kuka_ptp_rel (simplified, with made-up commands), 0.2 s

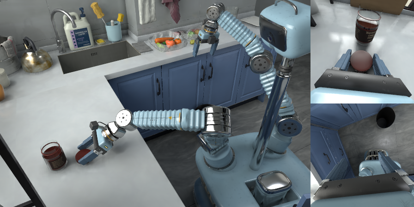R joints -56 42 -8 30 -10 112 -140, 414 120 162, 15 14 -98, 11 -99 -12, 94. L joints 11 -34 -51 106 -91 37 -113, 9 777 21, -6 86 -50, 100 7 0, 63. Torso joints 247. Camera -644 609 695, 79 -16 -60, -23 -97 -5

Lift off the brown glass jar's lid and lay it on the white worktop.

R: PTP_REL {A1 0.00, A2 0.05, A3 0.00, A4 -0.09, A5 0.00, A6 0.05, A7 0.00}
L: PTP_REL {A1 0.03, A2 0.04, A3 0.06, A4 -0.07, A5 0.02, A6 0.06, A7 -0.21}
L: GRIP(94.0)
